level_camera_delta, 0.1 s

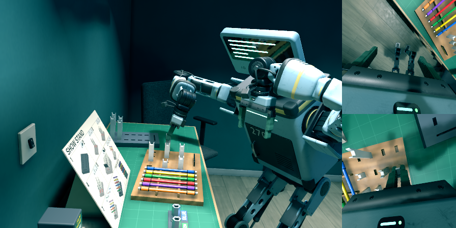R 19 499 1384, -35 94 3, 7 0 100, 9. L 302 311 993, 0 100 0, -53 0 85, 110. Base. Camera 601, 2 27 96, 100 -6 0

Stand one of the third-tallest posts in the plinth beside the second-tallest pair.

R500477501500500500491 L500500500 B500500500
